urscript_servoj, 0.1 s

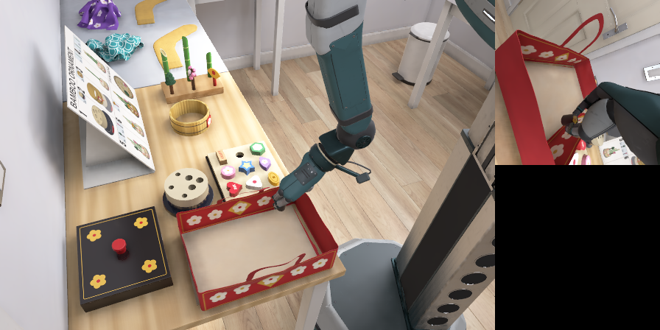R joints -17 93 108 -66 -35, 428 104 89, 30 -27 -91, 72 70 3, 8, tips 15 31 124, 15 63 125, 6 44 64. Torso joints 979. Base. Camera 479 674 780, 4 -70 -71, -100 -6 0
servoj([-0.2926, 1.6235, 1.8867, -1.1462, -0.6142])
rq_move(234)
set_thumb([0.015, 0.031, 0.124])
set_index([0.015, 0.063, 0.125])
set_middle([0.006, 0.044, 0.064])
set_torso([0.979])
set_base([0.000, 0.000, 0.0000])

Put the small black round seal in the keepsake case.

servoj([-0.2881, 1.5427, 2.0470, -1.2648, -0.6684])
rq_move(255)
set_thumb([0.016, 0.038, 0.122])
set_index([0.016, 0.055, 0.123])
set_base([0.000, 0.000, -0.0005])
